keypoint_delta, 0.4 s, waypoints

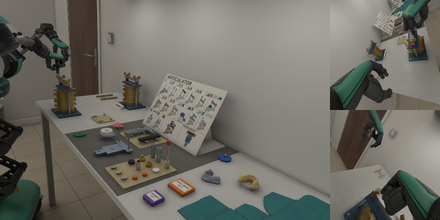R -586 283 1452, 11 97 24, 42 -26 87, 0, tips 21 44 80, 17 48 125, 7 44 75, -10 40 66, -22 38 60. L -659 250 1697, 0 100 -1, -95 0 32, 36, tips 15 -21 124, 24 -72 125, 7 -73 125, -10 -40 66, -21 -39 59. Base. Camera 513, 2 31 95, 100 -6 0

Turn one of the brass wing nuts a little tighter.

R537499471499499501499499501t499500501i500500500m500501500r500500500l500500500 L500500500496500501504500498t500500500i500500500m500500500r500500499l500500500 B500500500
